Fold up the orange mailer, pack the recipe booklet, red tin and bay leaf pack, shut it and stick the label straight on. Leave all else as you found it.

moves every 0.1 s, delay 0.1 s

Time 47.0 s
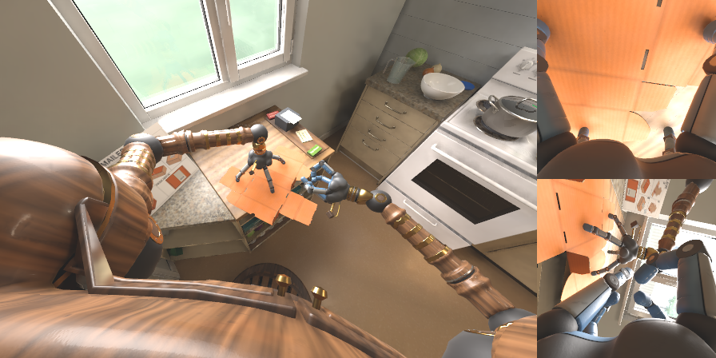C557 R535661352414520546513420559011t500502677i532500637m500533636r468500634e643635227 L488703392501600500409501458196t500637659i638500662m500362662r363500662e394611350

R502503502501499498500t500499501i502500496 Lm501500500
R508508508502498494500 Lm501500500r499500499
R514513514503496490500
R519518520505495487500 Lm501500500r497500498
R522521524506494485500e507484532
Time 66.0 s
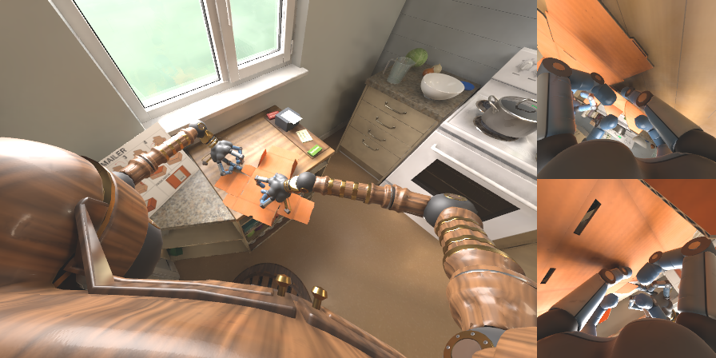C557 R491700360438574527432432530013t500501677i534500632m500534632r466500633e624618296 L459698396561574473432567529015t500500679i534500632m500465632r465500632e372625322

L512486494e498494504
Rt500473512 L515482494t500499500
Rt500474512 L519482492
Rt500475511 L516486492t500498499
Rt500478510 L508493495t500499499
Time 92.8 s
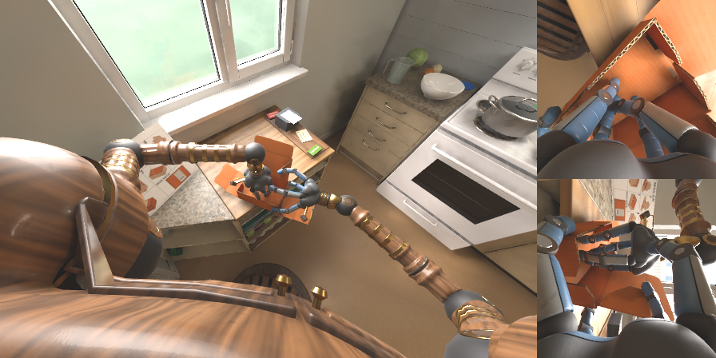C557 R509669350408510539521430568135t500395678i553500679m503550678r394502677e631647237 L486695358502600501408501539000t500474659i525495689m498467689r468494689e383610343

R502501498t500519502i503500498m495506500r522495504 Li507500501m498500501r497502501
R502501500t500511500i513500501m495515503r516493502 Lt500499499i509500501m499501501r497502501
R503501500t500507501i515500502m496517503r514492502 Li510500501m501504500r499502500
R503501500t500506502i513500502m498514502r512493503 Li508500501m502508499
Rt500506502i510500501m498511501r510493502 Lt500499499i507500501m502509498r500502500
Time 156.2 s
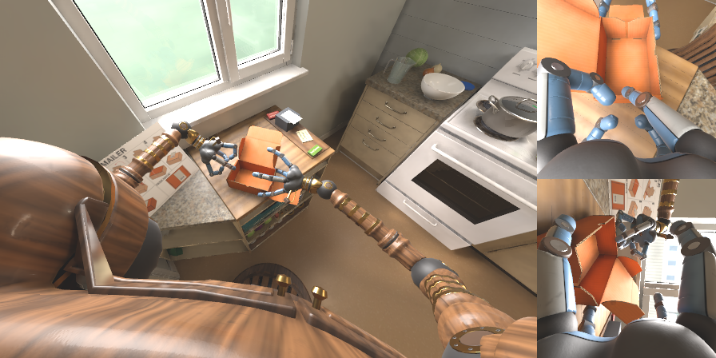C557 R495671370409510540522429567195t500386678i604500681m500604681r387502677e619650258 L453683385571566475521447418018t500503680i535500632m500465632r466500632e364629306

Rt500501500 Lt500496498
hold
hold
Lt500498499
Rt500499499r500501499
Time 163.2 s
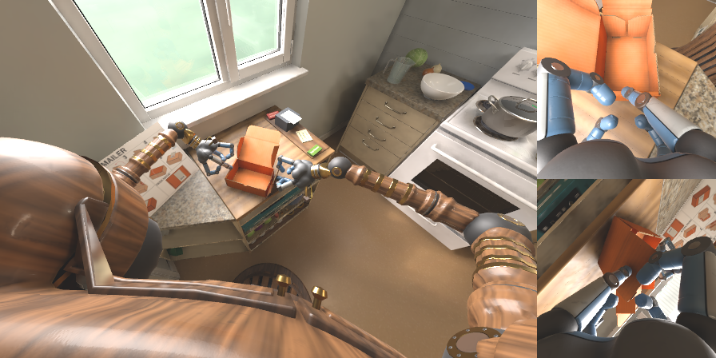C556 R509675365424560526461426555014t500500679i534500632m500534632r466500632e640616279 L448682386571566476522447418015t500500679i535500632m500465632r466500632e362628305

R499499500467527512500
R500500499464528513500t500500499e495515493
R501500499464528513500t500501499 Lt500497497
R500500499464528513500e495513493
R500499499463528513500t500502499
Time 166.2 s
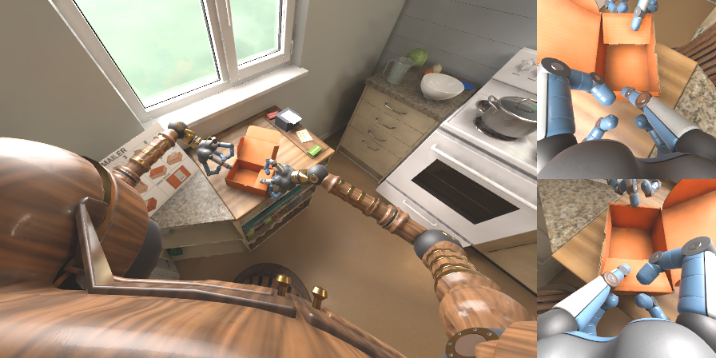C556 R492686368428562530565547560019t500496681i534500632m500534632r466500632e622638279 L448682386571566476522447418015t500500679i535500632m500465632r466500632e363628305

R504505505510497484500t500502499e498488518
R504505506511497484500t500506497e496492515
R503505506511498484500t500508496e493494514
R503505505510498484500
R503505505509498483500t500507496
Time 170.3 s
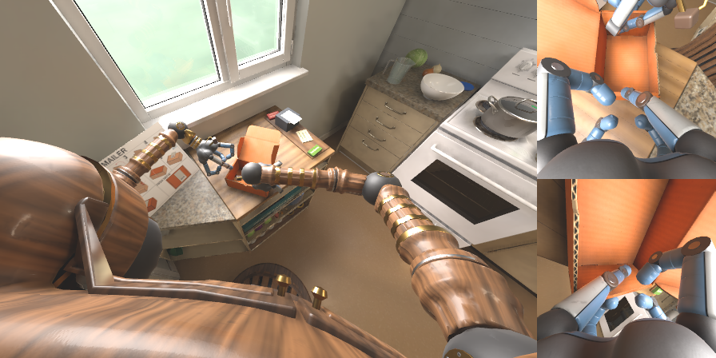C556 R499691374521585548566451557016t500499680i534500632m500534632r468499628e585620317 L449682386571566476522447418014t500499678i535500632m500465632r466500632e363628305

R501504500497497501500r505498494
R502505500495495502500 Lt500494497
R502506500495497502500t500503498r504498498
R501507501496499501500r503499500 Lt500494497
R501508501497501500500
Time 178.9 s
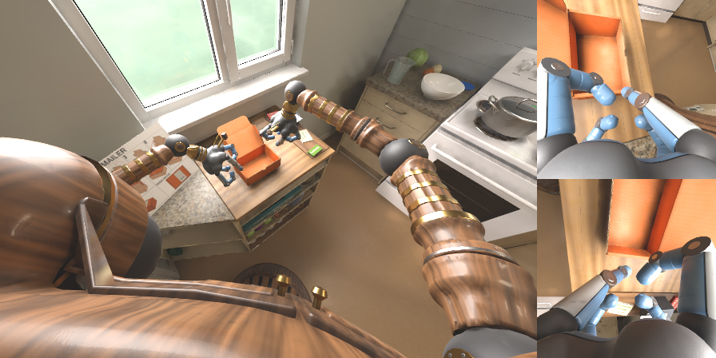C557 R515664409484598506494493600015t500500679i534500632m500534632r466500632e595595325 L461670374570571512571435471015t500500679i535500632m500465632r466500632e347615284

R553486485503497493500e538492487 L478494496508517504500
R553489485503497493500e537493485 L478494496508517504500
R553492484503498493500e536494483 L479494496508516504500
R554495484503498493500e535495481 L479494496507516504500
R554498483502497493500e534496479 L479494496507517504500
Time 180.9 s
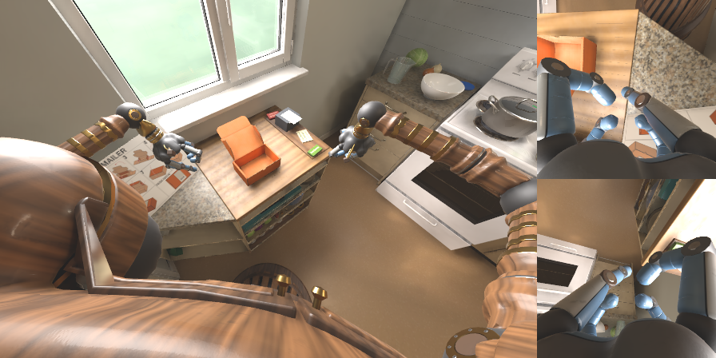C557 R591661388514596523477481595015t500500679i534500632m500534632r466500632e646588289 L412659367543589487486493401015t500500679i535500632m500465632r466500632e336591282

L489496497504509502500
L494498497502505502500
hold
L501499499
hold
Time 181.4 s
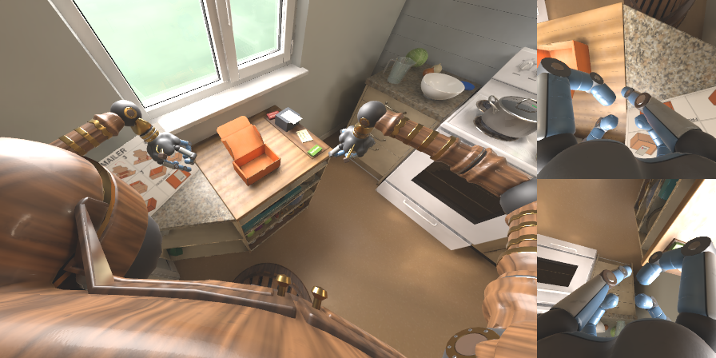C557 R591661388514596523477481595015t500500679i534500632m500534632r466500632e646588289 L409658367540591487477496403015t500500679i535500632m500465632r466500632e336589281

hold
hold
R501499499
hold
hold
R501500499
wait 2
B501499501
B503495505
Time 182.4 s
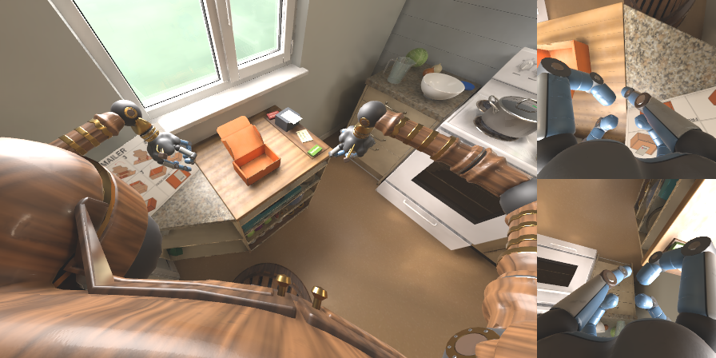C557 R592661388514596523477481595015t500500679i534500632m500534632r466500632e646588289 L409658367540591487478496403015t500500679i535500632m500465632r466500632e336589281

B506488512
B510482518
R503500499 B514476523
B517470528
B520465534
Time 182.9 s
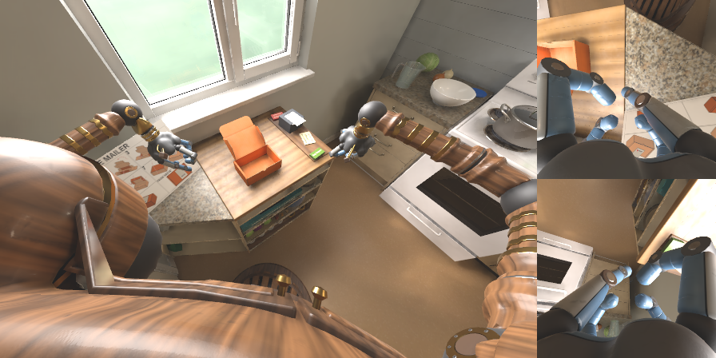C557 R592661388514596523477480595015t500500679i534500632m500534632r466500632e646588289 L410658367540591487478496403015t500500679i535500632m500465632r466500632e337589282

B523461539
B526456544
B529452548
B531449552
B533446554
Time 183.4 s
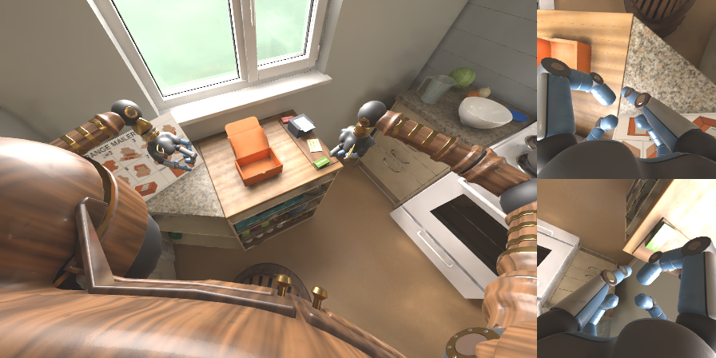C557 R592661388514596523477480595015t500500679i534500632m500534632r466500632e646588289 L410658367540591487478496403015t500500679i535500632m500465632r466500632e336589282

B535443557
B536441559
B537440561
B538439562
B538438562
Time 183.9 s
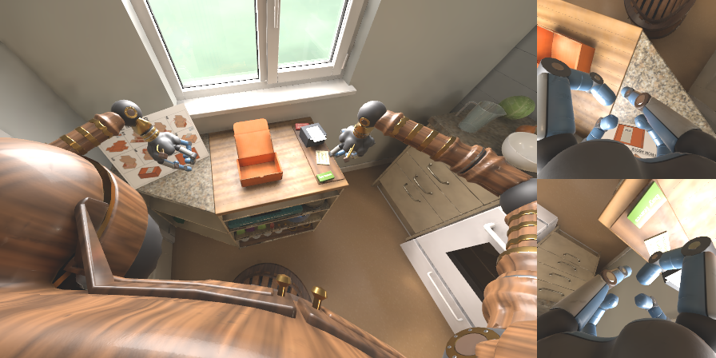C556 R592661388514596523477481595015t500500679i534500632m500534632r466500632e645588289 L409658367540591487478496403015t500500679i535500632m500465632r466500632e336589282

B537439561
B537440560
B536441559
B535443557
B533447554
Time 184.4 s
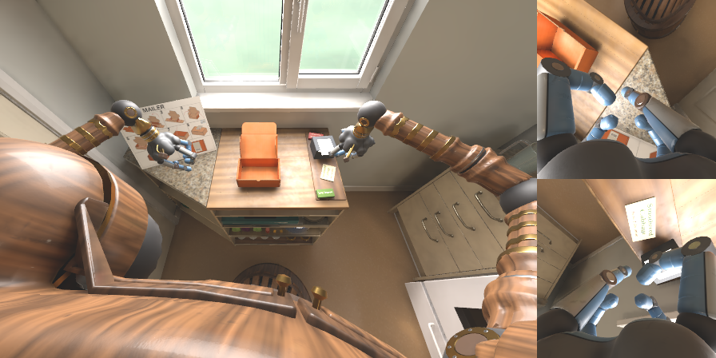C557 R591661388514596523477481595015t500500679i534500632m500534632r466500632e645588289 L409658367540591487478496403015t500500679i535500632m500465632r466500632e335589282

B531450551
B528453547
B525457543
B522462538
B520466533
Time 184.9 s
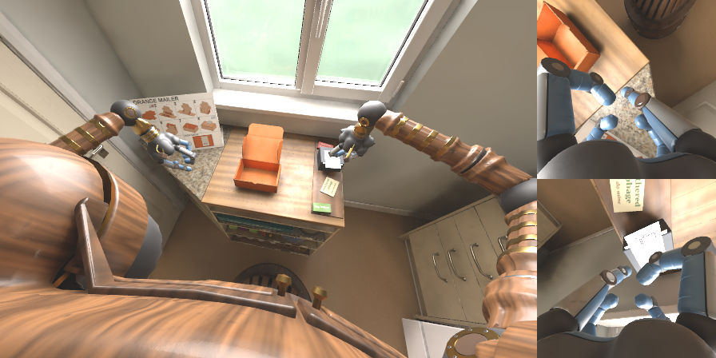C557 R591661388514596523477481595015t500500679i534500632m500534632r466500632e645588289 L409658367540591487478496403015t500500679i535500632m500465632r466500632e335589281

B516472528
B513478523
B509483516
B506489510
hold
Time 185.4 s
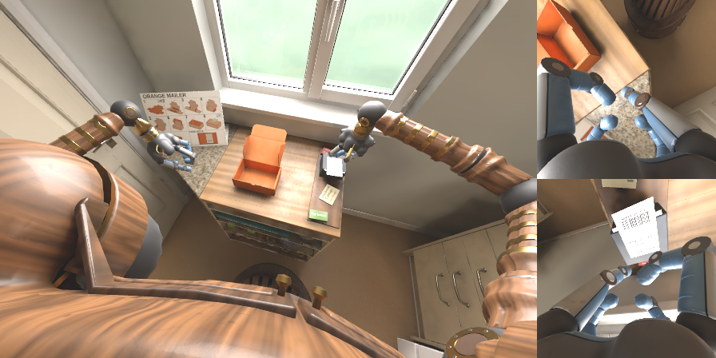C557 R591661388514596523477481595015t500500679i534500632m500534632r466500632e645588289 L409658367540591487478496403015t500500679i535500632m500465632r466500632e335589281

hold
hold
hold
hold
hold
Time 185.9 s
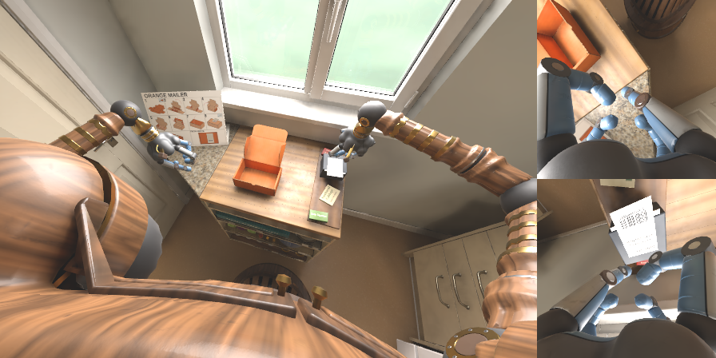C557 R592661388515596523477481595015t500500679i534500632m500534632r466500632e646588289 L409658367540591487478496403015t500500679i535500632m500465632r466500632e336589281

hold
hold
hold
Ri500500501
Rt500505498i497501511m500496510r503500511
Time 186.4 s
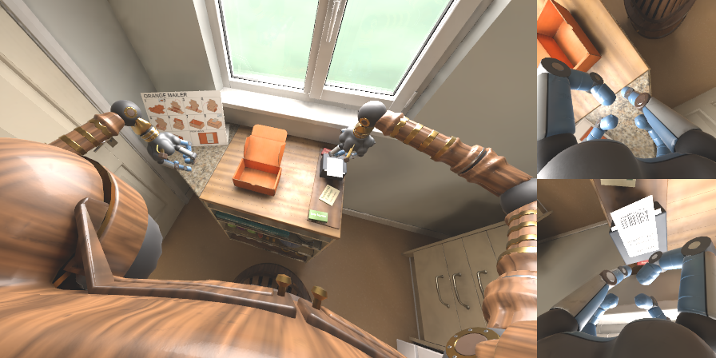C557 R591661388514596523477481595015t500500679i534500632m500534632r466500632e646588289 L409658367540591487478496403015t500500679i535500632m500465632r466500632e336589281

Rt500514492i492502533m500492533r508501533
Rt500519489i494504549m500494549r506503549
Rt500521486i499505543m499499544r501503543
Ri501504524m499502524r499503524
Rt500509493
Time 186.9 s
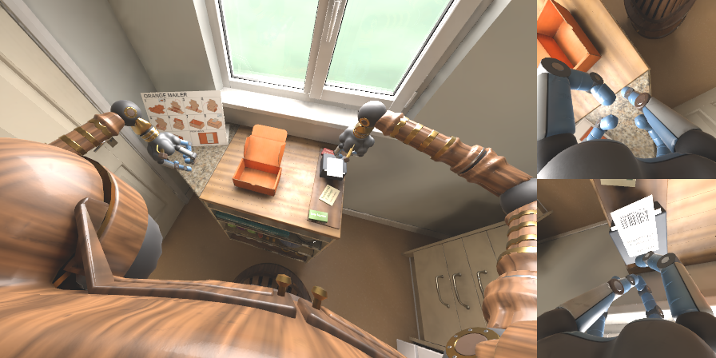C557 R591661388514596523477481595000t500524664i534505688m499534689r466503688e645588289 L409658367540591487478496403015t500500679i535500632m500465632r466500632e336589281

Rt500507494i496500501m500497501r506500500
Rt500504497i499500500m500501501r501500501
Rt500504496m500498500 Lt500501500
Rt500503497r498500501 Lt500514505i503500511m500497511r497500511
Rt500502498 Lt500548513i521500535m500479535r479500535
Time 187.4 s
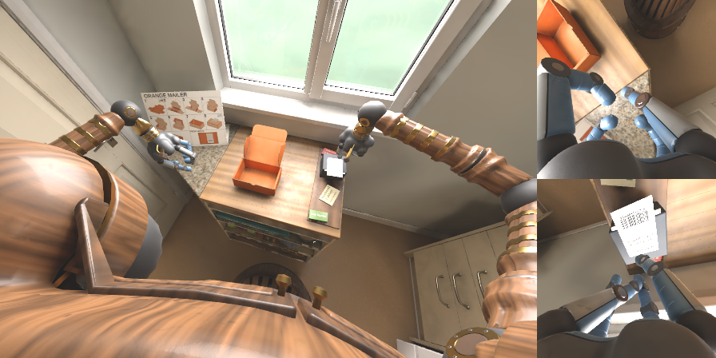C557 R591661388514596523477481595000t500527661i532505689m499536690r468504690e645588289 L409658367540591487478496403018t500503680i535500634m500465634r465500634e336589281

Rt500503498 Lt500577509i552500546m500448546r447500546
Lt500586497i566500534m500434534r434500534
Rt500504496 Lt500566488i550500514
hold
Rt500503497 Li512501498m500488498r488500498
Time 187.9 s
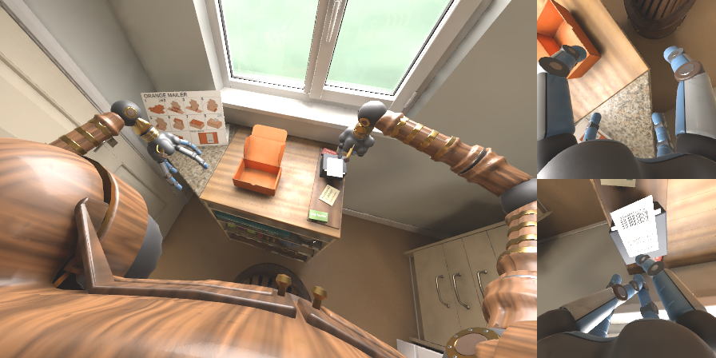C557 R591661388514596523477481595000t500527661i532505689m499536690r468504690e646588289 L409658367540591487478496403189t500606681i603499680m500397680r397500680e336589281

Rt500503498
Rt500502498 Lt500502499
Rt500504497 Li502500500
Rt500502498 Lt500499500i499500500m500501500r501500500
R506501503m500497499 Lt500489500i493500500m500507500r507500500
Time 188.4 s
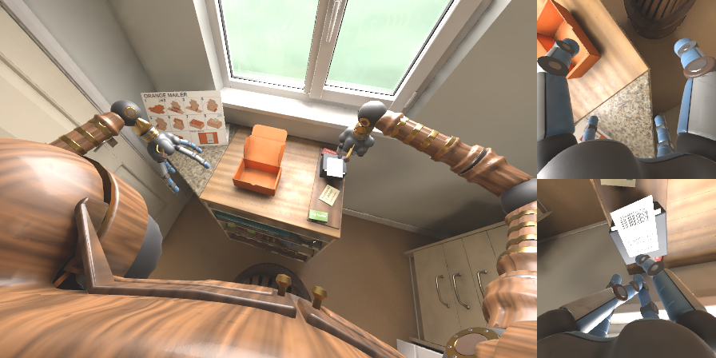C557 R591661388514596523477481595000t500527662i532505689m499536690r468504690e646588289 L409658367540591487478496403196t500610679i610500679m500391679r391500679e336589281

R515504510t500500499 Lt500487500i488500500m500512500r512500500
R523506518501500500500t500503497 Lt500489500i489500500m500512500r512500500
R529508523502500501500t500502498 Lt500493500i489500500m500512500r511500500
R532509526502499501500t500501499e496501505 Lt500495500i489500500m500512500r511500500
R533508526502499500500e495499507 Lt500495500i489500500m500512500r512500500
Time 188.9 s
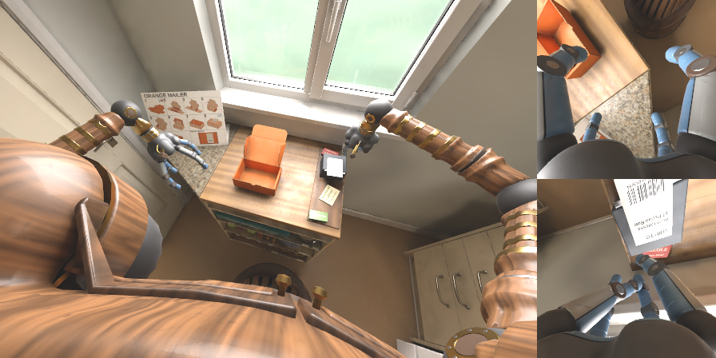C557 R604665398513596524476479595000t500526662i532505689m499535690r468504690e644589290 L409658367540591487478496403166t500594679i592500679m500409679r408500679e336589281

R529511525t500504496e492503509 Lt500494500i489500500m500512500r511500500
R522518523502500500500t500505495e489509510 Lt500493500i489500500m500512500r512500500
R513524519t500504497e487512511 Lt500492500i489500500m500512500r512500500
R506528515t500505496e486513510 Lt500491500i488500500m500512500r512500500
R501530511t500504497 Lt500491500i488500500m500512500r512500500
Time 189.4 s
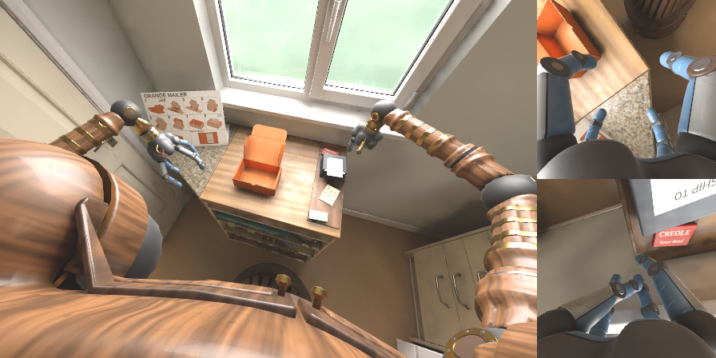C557 R614676410513596525476478595000t500528661i532505689m499535690r468504690e639593295 L409658367540591487478496403137t500583679i576500679m500427679r426500679e336589281

R499529509t500503498m500498500 Lt500491500i488500500m500512500r512500500
R496528507t500501498m500498500 Lt500491500i488500500m500512500r512500500
R495525506t500499500m500498500 Lt500491500i488500500m500512500r512500500
R491518504t500502498m500496499 Lt500489500i488500500m500512500r512500500
R487509503t500504496 Lt500488500i488500500m500512500r512500500
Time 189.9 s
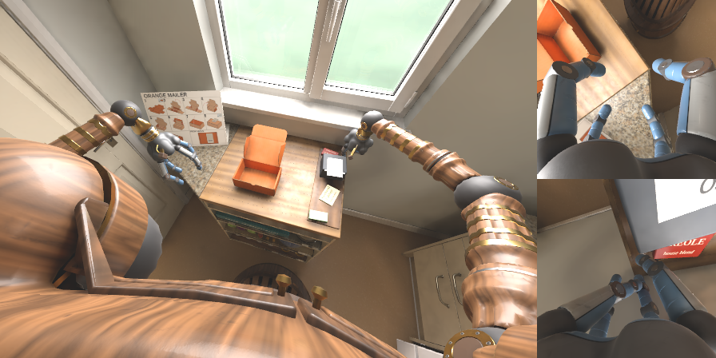C557 R611691415513596525476478595000t500526661i532505689m499536690r468504690e632601299 L409658367540591487478496403105t500569679i558500679m500444679r443500679e336589281

R482503502e490500509 Lt500488500i487500500m500512500r512500500
R479500502t500501499 Lt500488500i487500500m500512500r512500500
R477499502m500498500 Lt500487500i487500500m500512500r513500500
R476499502t500504497 Lt500487500i487500500m500512500r513500500
R477499502t500504497m500497499 Lt500487500i487500500m500512500r513500500
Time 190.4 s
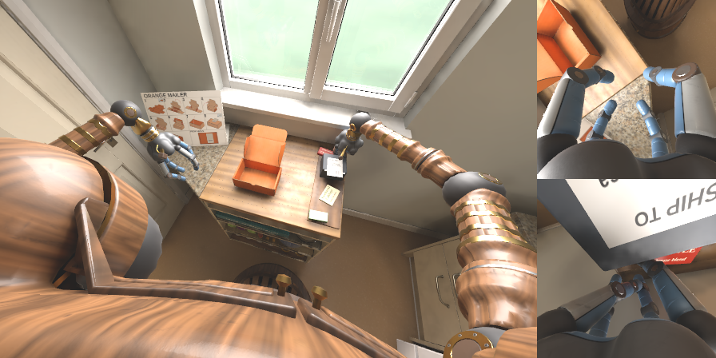C557 R600692417513596526476478594000t500527661i532505689m499536691r468504690e627601303 L409658367540591487478496403068t500549679i540500679m500462679r461500679e336589281

R477499502t500501499 Lt500487500i487500500m500513500r513500500
R477499502e487499510 Lt500487500i487500500m500513500r513500500
R477499502m500499500e487498510 Lt500487499i486500499m500513499r513500499
R476499502t500502498m500499500e486499510 Lt500487499i493500499m500506499r507500499
R477499502t500501499 Lt500487499i493500499m500506499r506500499
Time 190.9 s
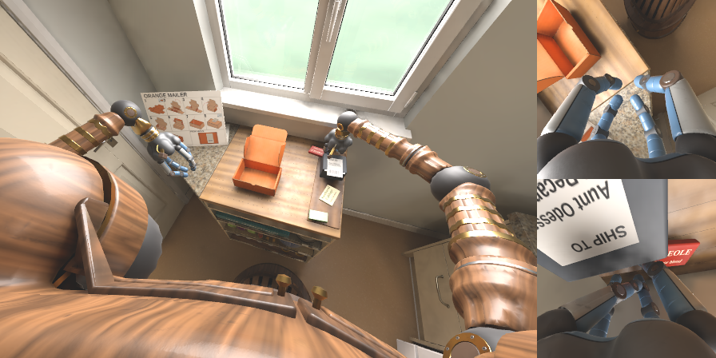C557 R587692419513596526476478594000t500527661i532505689m499536690r468504690e621601308 L409658367540591487478496403030t500529679i521500679m500479679r479500679e336589281

R478500502 Lt500491500i499500500m500501500r501500500
R479503501 Lt500497498i489500496m500510496r511500496
R481504501m500497500 Lt500499500i498500500m500502500r501500500
R484503501 Lt500498499i497500498m500503498r503500498
R489495499i498500500m500496499 Lt500491496i491500494m500509494r509500494
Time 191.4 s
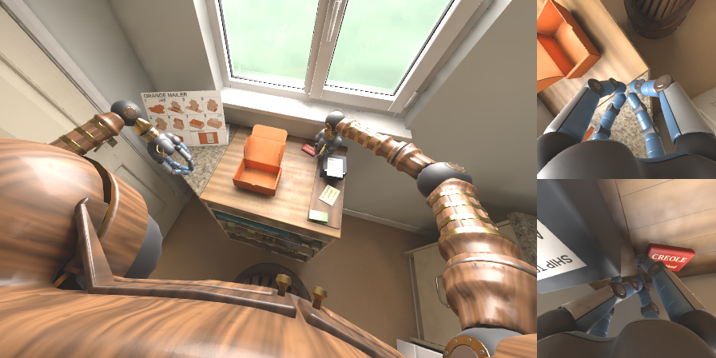C557 R576693421513596526476478595000t500527661i532505689m499537691r468504690e615603312 L409658367540591487478496403017t500520678i515500678m500484677r484500678e336589281

R498483496i500500501e503491502 Lt500500501i502500501m500498501r498500501
R499471492m500496499e509485501 Lt500501501i500500501m500499501r500500501
R492465488m500497499e509485500 Lt500498498i494499497m500506497r506499497
R485462483e508485500 Lt500500501i504500502m500497502r496499502
R481462478e508485500 Lt500498499i498500499m500502499r502500499
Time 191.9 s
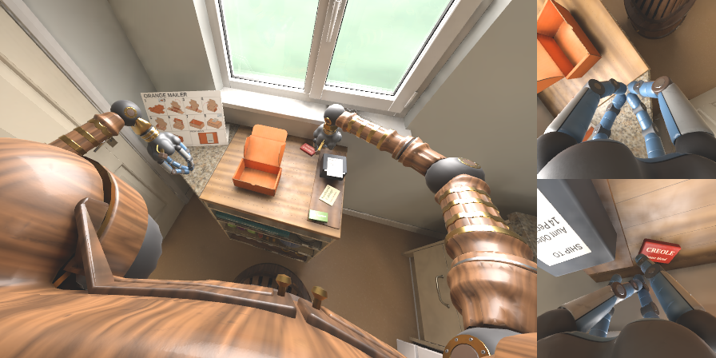C557 R571679416513595527476477594000t500527661i532505690m499535690r468504690e620596311 L409658367540591487478496403009t500516676i511500675m500488676r488500676e336589281

R478464473m500498500e508487499 Lt500496498i493500496m500507496r507500496
R476468467e507491498 Lt500501502i504500502m500496502r496500502
R479474468e506492498 Lt500501501i501499501m500500501r500500501
R484480474m500496499 Li502499501m500498501r498499501
R490488484 Lt500501501i504500502m500497502r496500502
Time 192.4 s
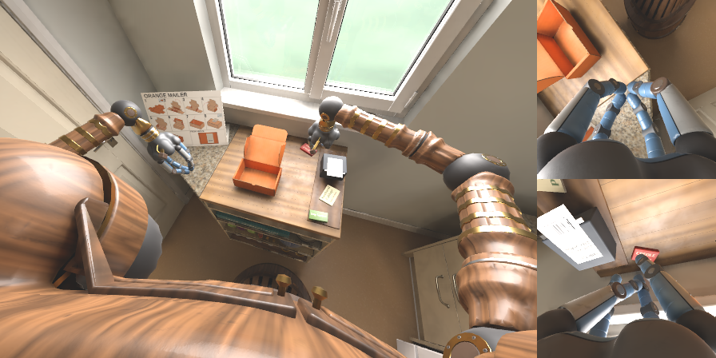C557 R560663401513595527476477594000t500527661i532505690m499536690r468504690e625591309 L409658367540591487478496403011t500517678i514500677m500486677r487500677e336589281

R496496493 Li504500502
Lr496500502
Rt500501499m500498500
hold
R501501504502500499500m500497499
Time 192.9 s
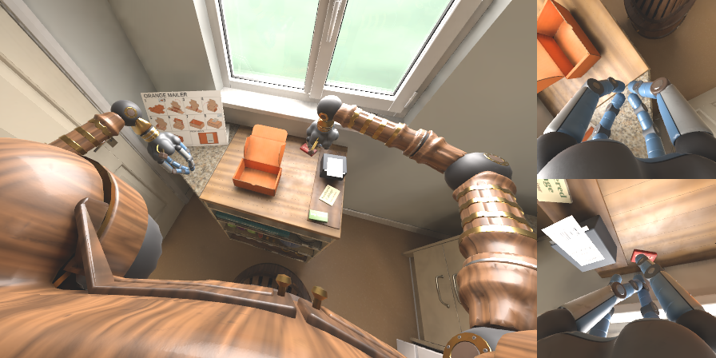C557 R559662400513596526476478594000t500527661i532505690m499536691r468504690e625591309 L409658367540591487478496403015t500518679i517500679m500483679r483500679e336589281

R502506512506500497500t500501499
R503513522510500495500
R504517530514500493500m500498500e487507507
R504520535517500492500e485508508
R505520537518499492500t500503497e483512508
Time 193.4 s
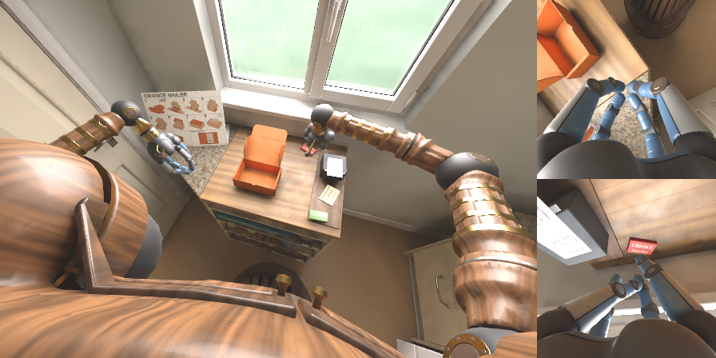C557 R561669414523587544473463589000t500527661i532505690m499536690r468504690e620594312 L409658367540591487478496403015t500518679i517500679m500483679r483500679e336589281

R506522538516499493500e481515507
R507524538513500494500e477516508
R508526535509500496500t500502498m500496499e475515509
R509526533e475513508
R509525527503499500500e477512507
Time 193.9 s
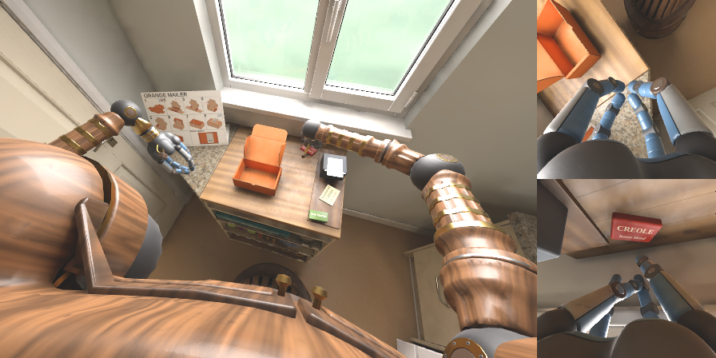C557 R565683435531575558469450581000t500527661i532505690m499536690r468504690e608601317 L409658367540591487478496403015t500518679i517500679m500483679r483500679e336589281

R507525518m500497499e480512505
R504521507
R500515497
R498508488m500499500
R496503481i499500499
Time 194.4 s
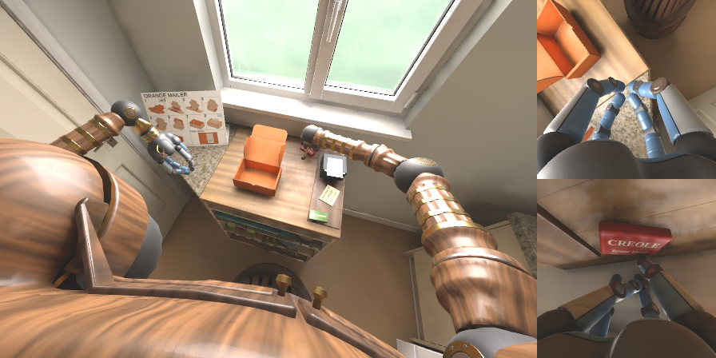C557 R566693438530574560469449580000t500528660i530507690m499536690r468503690e604606316 L410658366540591487478496403015t500518679i517500679m500483679r483500679e336589281

R495501478i499498499
R494499479i503497500e507501496
R496488484i505498501e507494500 L501499499
R498474491i504498501e507488502
R499464490i502500501m500497499e511484501
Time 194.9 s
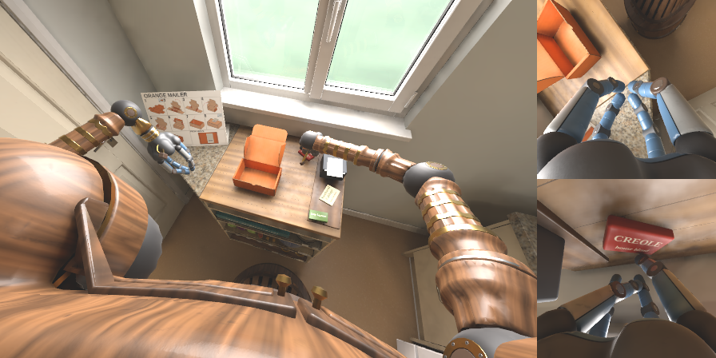C557 R563688430530574560468448579000t500528660i532504689m499537690r468503690e610604314 L410658367540591487478496403015t500518679i517500679m500483679r483500679e336589281

R497459483499500500500e514482500
R495461472497500501500e517483497
R495465463494501503500i499501500e518483495
R496471458491501504500
R496476456489500505500
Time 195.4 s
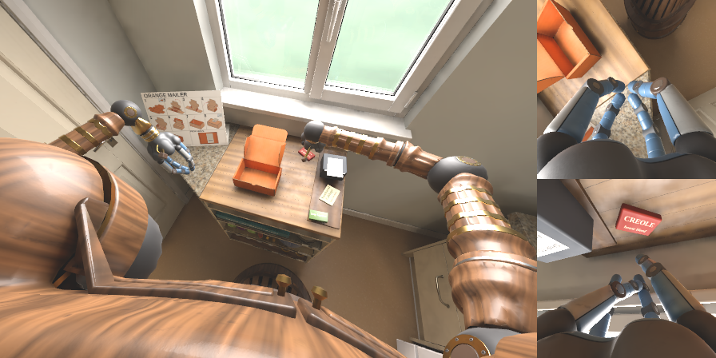C557 R560669414527579555470453583000t500528660i533505690m499536690r468504690e622595310 L410658367540591487478496403015t500518679i517500679m500483679r483500679e336589281

R496482460490500505500
R497486469492501503500e509492496
R499491481494501502500t500502498e503493500
R499496492
R500499497499500500500
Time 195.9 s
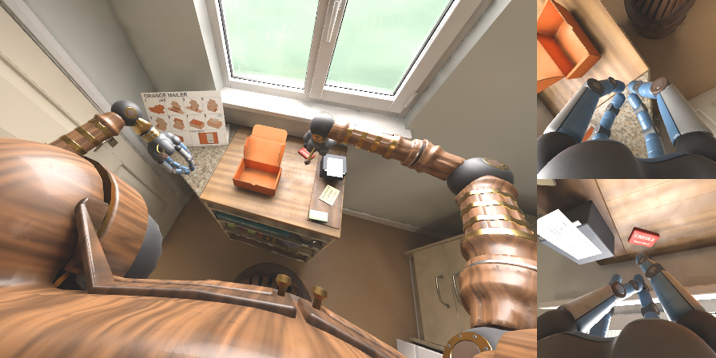C557 R559663400522587545473461588000t500528660i532505690m499536690r468503690e627593307 L409658367540591487478496403015t500518679i517500679m500483679r483500679e336589281

hold
R501499499t500501500
Rt500493506i505500501m500503501r495500501
Rt500461523i526498502m501524502r474499502
Rt500422530i554496497m501551497r450498498
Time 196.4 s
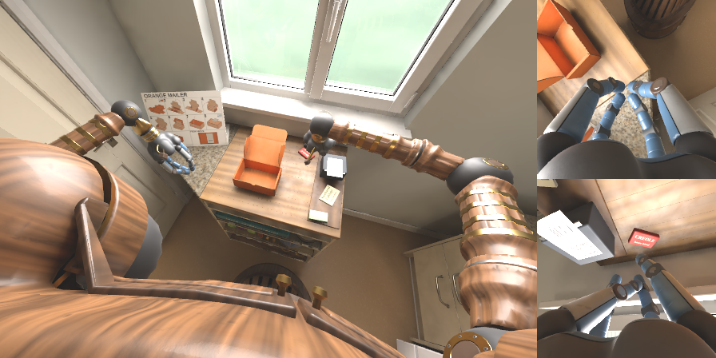C557 R559663400523587545473462588003t500518668i538505691m499541691r462503691e627593307 L409658367540591487478496403015t500518679i517500679m500483679r483500679e336589281

Rt500391518i565495491m501564490r439497492
Rt500403498i556496487m501547490r446497488
Rt500440490i534498489m500533489r463498489
Rt500474492
Rt500489496r492500497
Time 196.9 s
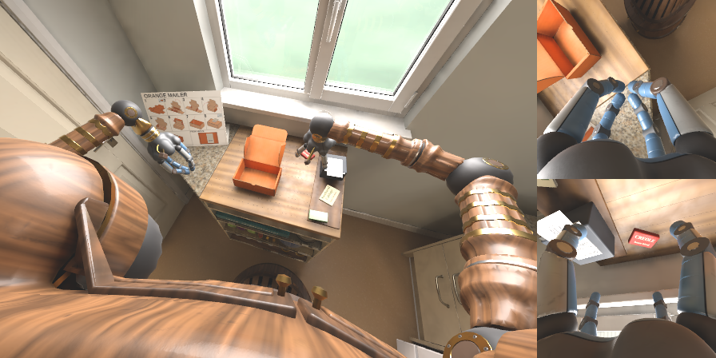C557 R559663400523587545473462588191t500396681i608500680m500607680r393500680e627593307 L409658367540591487478496403015t500518679i517500679m500483679r483500679e336589281

Rt500495497i501500499m500502499r498500499
R501500492499499501500t500504498i494500500m500494500r505500499
R501501480496498501500t500511499i488500500m500488500r511500500
R501502467494496502500t500513500i488500500m500488500r511500500
R500503456492494503500t500509500i489500500m500489500r511500500e516501485
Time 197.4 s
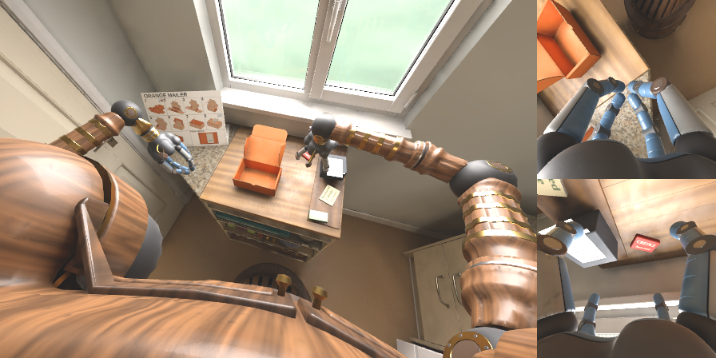C557 R558664392520589541470466589177t500402679i598500679m500598679r401500679e630594303 L410658367540591487478496403015t500518679i517500679m500483679r483500679e336589281

R500504450490494503500t500506500i489500500m500489500r511500500e517500484
R500504448489494503500t500504500i489500500m500489500r511500500e516501484
R500505448489493503500t500505500i489500500m500489500r511500500e516503482
R500505448489493503500t500506500i489500500m500489500r511500500e515504482
R500505447489493503500t500508500i488500500m500489500r511500500e514504482
